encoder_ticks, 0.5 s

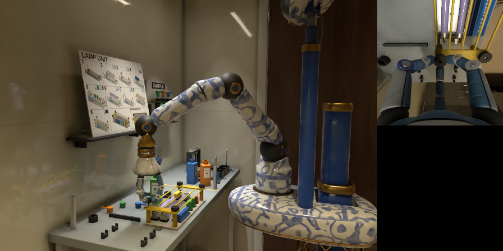R joints -55 38 -20 86 14 59 -118, 447 349 92, 0 0 -100, -86 50 0, 19, tips 0 -21 146, 18 10 146, -10 5 142. Torso joints 527. Base. Camera -34 1228 430, 35 -93 -8, -94 -35 0
1417,2480,1821,3025,2209,2720,708,19,0,-21,146,18,10,146,-10,5,142,527,0,0,2048

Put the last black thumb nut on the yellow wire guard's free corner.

1417,2489,1823,3028,2209,2709,710,4,0,-9,141,9,-1,140,-9,5,141,527,0,0,2048
